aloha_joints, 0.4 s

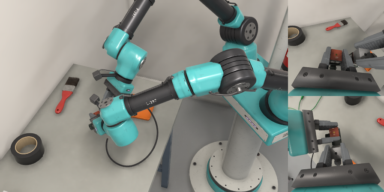R joints -13 39 89 137 -26 32, 715 -43 199, 57 12 -81, 18 -98 -1, 27. L joints -11 55 64 51 53 80, 770 -29 171, 16 -87 -46, -98 -18 0, 30. Camera 953 757 1086, -29 -63 -72, -90 44 -2
[-0.191, 0.966, 1.115, 0.889, 0.918, 1.393, 0.31, -0.233, 0.685, 1.545, 2.386, -0.448, 0.560, 0.29]

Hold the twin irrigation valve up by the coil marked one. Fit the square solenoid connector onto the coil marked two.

[-0.190, 0.966, 1.118, 0.894, 0.916, 1.387, 0.00, -0.234, 0.687, 1.545, 2.379, -0.448, 0.571, 0.00]
